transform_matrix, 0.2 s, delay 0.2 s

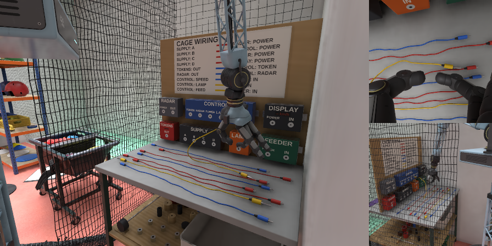R 718 154 122, 16 14 -98, 39 -92 -7, 18, tips 0 -22 158, 30 123 158, 0 19 160, -30 125 157. Base. Camera 228 -479 390, 38 90 -22, 92 -39 0
matrix: 0.908 0.387 0.158 0.718 0.368 -0.920 0.139 0.154 0.199 -0.068 -0.978 0.122; gripper: 0.018; thumb: 0.000 -0.022 0.158; index: 0.030 0.123 0.158; middle: 0.000 0.019 0.160; ring: -0.030 0.125 0.157
base: 0.000 0.000 0.000

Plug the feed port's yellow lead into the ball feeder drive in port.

matrix: 0.646 0.755 0.113 0.716 0.752 -0.655 0.079 0.146 0.133 0.034 -0.990 0.102; index: 0.030 0.125 0.156; middle: 0.000 0.019 0.161
